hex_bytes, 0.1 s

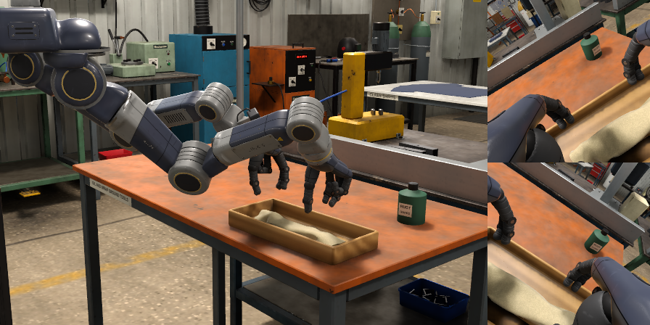R 161 402 1298, -12 98 13, 70 -1 71, 54, tips 15 12 124, 24 81 125, 6 82 125, -10 40 66, -22 39 59. L 59 398 1413, 12 98 -13, -80 1 -61, 55, tips 15 -12 125, 24 -82 126, 7 -82 125, -10 -40 66, -21 -39 60. Base. Camera 499, 0 23 97, 100 0 0

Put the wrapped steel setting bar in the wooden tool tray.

7FB7DC73C8008008006E98008008008008008008008008008008008008008008007C88207328008008006E7800800800800800800800800800800800800800800800800800800
